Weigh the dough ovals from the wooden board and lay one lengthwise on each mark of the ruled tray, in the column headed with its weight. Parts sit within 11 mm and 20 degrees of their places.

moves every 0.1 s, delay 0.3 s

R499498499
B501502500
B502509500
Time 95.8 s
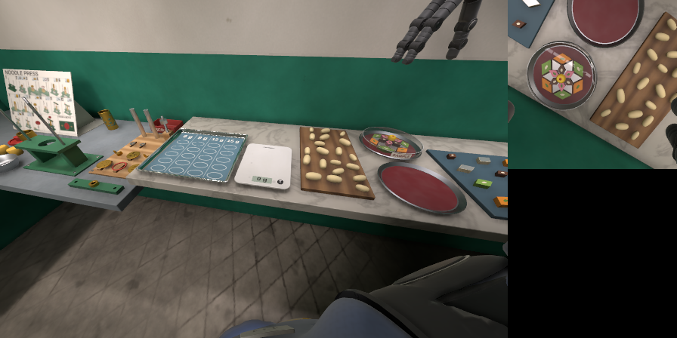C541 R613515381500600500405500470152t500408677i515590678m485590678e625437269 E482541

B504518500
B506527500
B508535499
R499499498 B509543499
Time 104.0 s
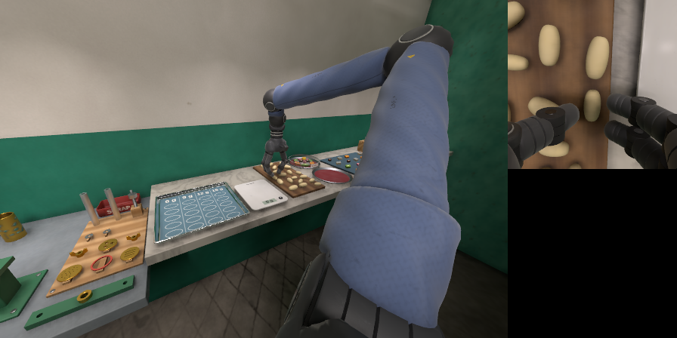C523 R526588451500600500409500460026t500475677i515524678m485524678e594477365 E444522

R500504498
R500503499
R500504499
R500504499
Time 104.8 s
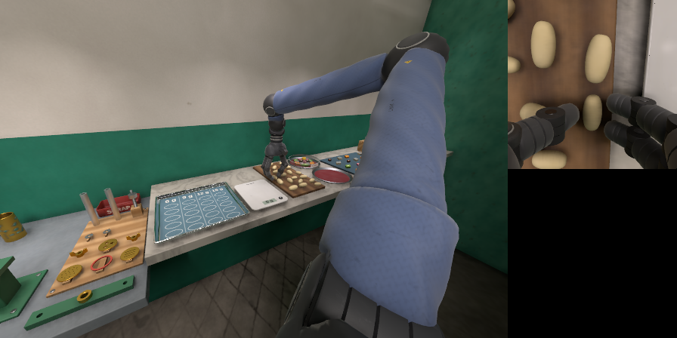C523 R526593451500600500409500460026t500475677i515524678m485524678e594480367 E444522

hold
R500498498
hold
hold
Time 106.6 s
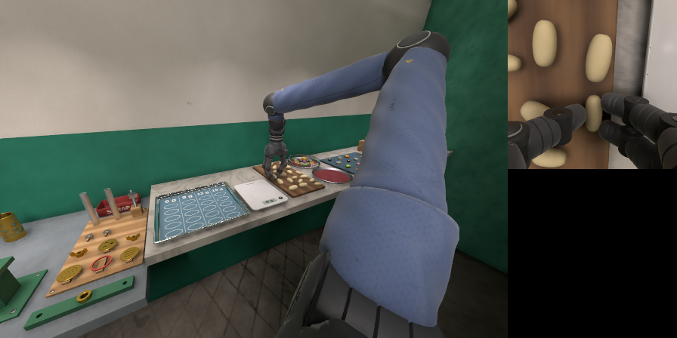C523 R526589450500600501410500457012t500483677i515517678m485517678e594477365 E444522

R484489473500483500500
R483492472499483500500
R483494471499482500500
R483496471500482500500
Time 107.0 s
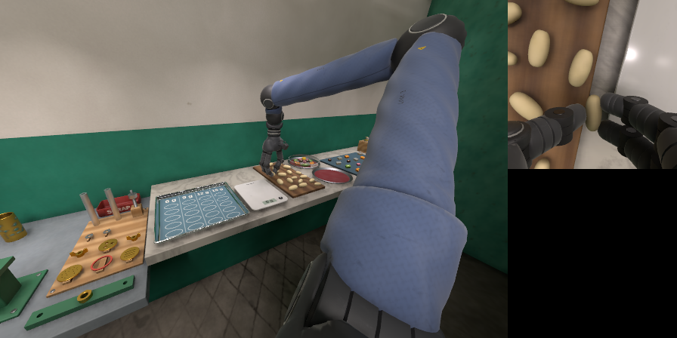C523 R520583441500600501422500438011t500483677i515517678m485517678e594472360 E444522

R483497471500483501500
R483499471499483501500
R484502471499483500500e498496497
R485508474500483500500
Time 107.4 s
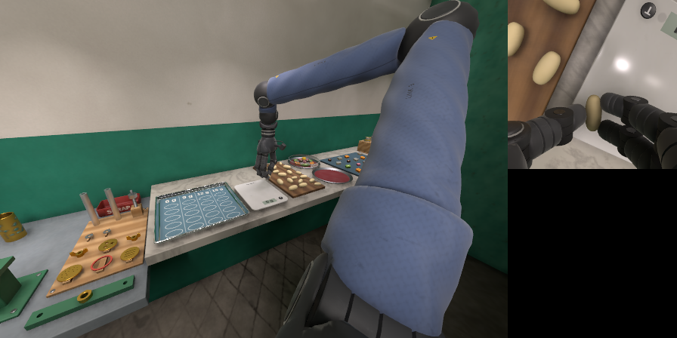C523 R512581429500600501441500419011t500483677i515517678m485517678e595469356 E444522

R487513477500483500500
R492515486499489501500
R497513494499496501500
R500507498
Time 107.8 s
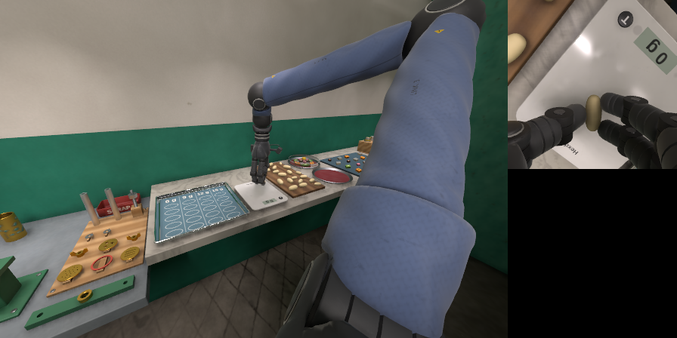C523 R505586418500600500465501406011t500483677i515517678m485517678e594468356 E444522

R500501499
R500498499
hold
hold
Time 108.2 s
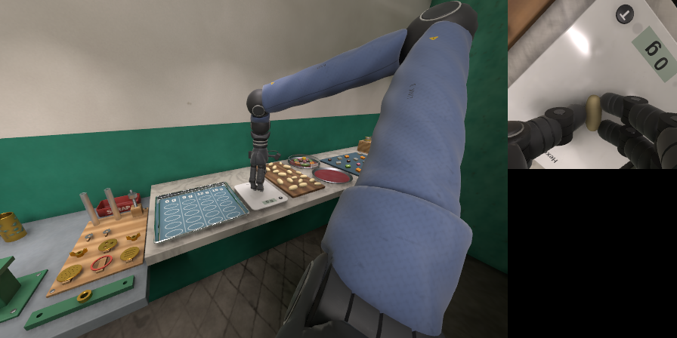C523 R505589417499600500467499406011t500483677i515517678m485517678e594470358 E444522

hold
R500499499
R500502499
R500503499
R500503499501500499500
R500502499
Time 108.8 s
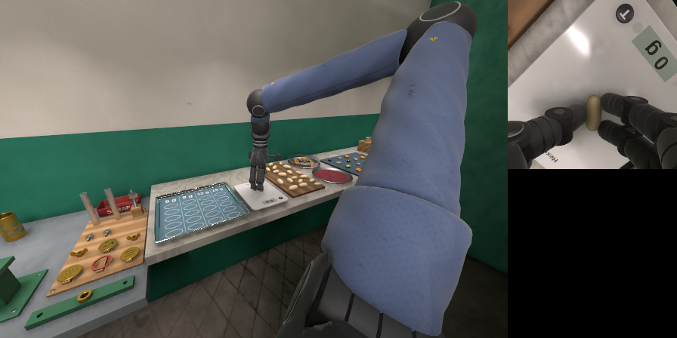C523 R505590417499600500467499406011t500483677i515517678m485517678e594471358 E444522

R500501498
R501501498
R501501498
R500498499
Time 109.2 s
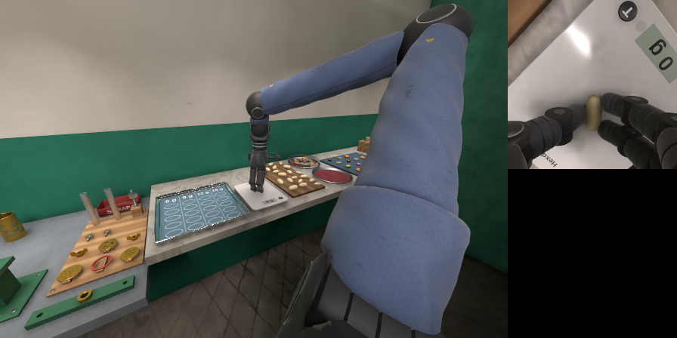C523 R505591417500600500467500406011t500483677i515517678m485517678e594471359 E444522

hold
hold
hold
hold
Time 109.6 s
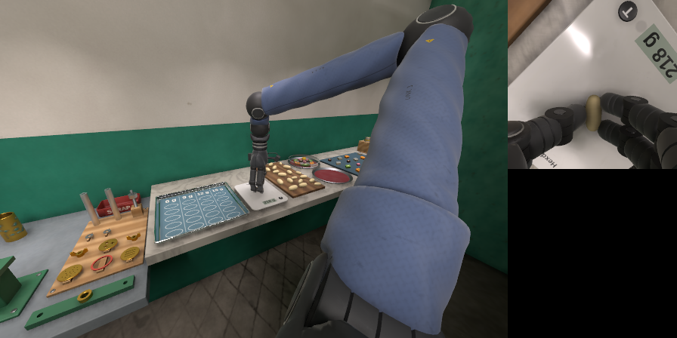C523 R505591418500600500467500406011t500483677i515517678m485517678e594471359 E444522

hold
R500497498t500502499i500498499m500498499
R500496498t500501500i500499500m500499500
Rt500499500i500501500m500501500
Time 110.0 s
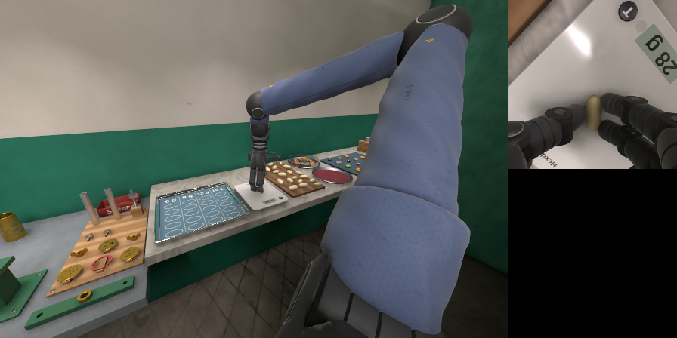C523 R505591418500600500467500406011t500483677i515517678m485517678e594471359 E444522

Rt500497500i500503500m500503500
Rt500496500i500504500m500504500
Rt500496500i500505500m500505500
Rt500497500i500503500m500503500
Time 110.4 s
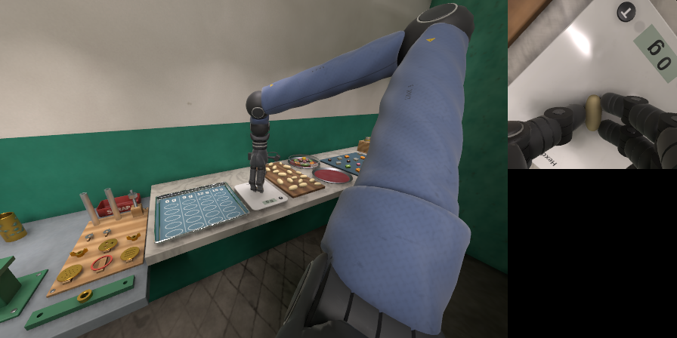C523 R505591417500600500467500406014t500481677i515518679m485518678e594471358 E444522

Ri500501500m500501500
hold
hold
R501499499t500507500i500494500m500494500
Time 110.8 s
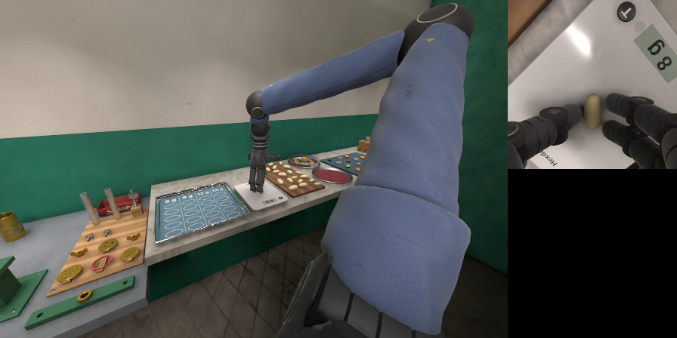C523 R505591417500600500467500406022t500477677i515522678m485522678e594471358 E444522

R501500499499500501500
Ri500494500m500494500
R500499499500500500500t500502499i500498499m500498499
Rt500505498i500497499m500497499
Ri500497498m500497498
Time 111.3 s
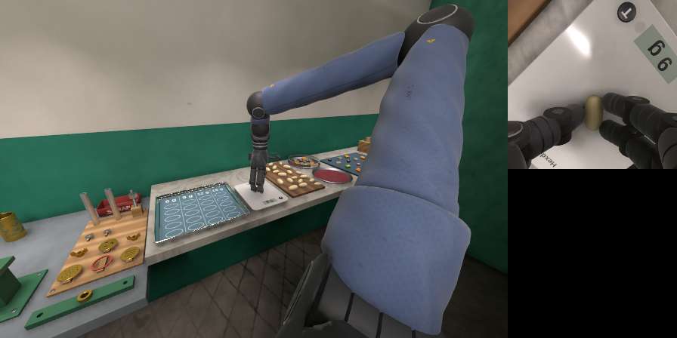C523 R505591417499600499467499406013t500482678i515518679m485518679e594471359 E444522

Rt500505498i500496499m500496499
R500497499
R499488497500499500500
R495479494500497500500
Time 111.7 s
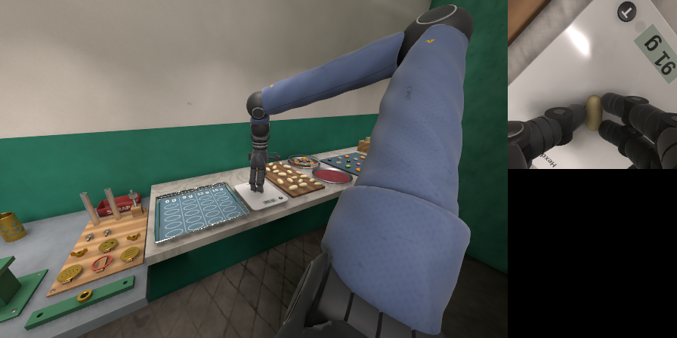C523 R505591417500600500467499406012t500483677i515517678m485517678e594471359 E444522

R483476483500492500500
R471479471500487500500
R463485465500485500500
R461490463500484500500e489504514
